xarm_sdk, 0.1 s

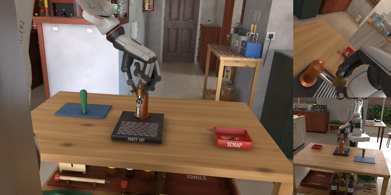R 540 -358 175, 0 0 -100, -28 -96 0, 24, tips 18 45 175, 35 89 178, 8 90 177, -14 58 82, -30 58 74. Camera -264 -118 443, 89 -30 -34, -31 -95 3
arm.set_servo_cartesian([540.1, -358.2, 175.1, 179.9, 0.2, -16.5])
arm.set_gripper_position(147)
arm.move_thumb(17.6, 44.7, 175.4)
arm.move_index(35.3, 88.7, 177.5)
arm.move_middle(7.9, 90.2, 177.0)
arm.move_ring(-14.1, 58.1, 82.0)
arm.move_little(-30.4, 58.0, 74.2)

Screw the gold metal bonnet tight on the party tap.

arm.set_servo_cartesian([540.0, -358.7, 176.0, 179.9, 0.2, -22.0])
arm.set_gripper_position(52)
arm.move_thumb(27.1, 87.8, 156.7)
arm.move_index(30.4, 66.5, 168.8)
arm.move_middle(7.5, 68.5, 167.1)
arm.move_ring(-14.7, 59.3, 80.7)
arm.move_little(-30.1, 58.3, 73.2)
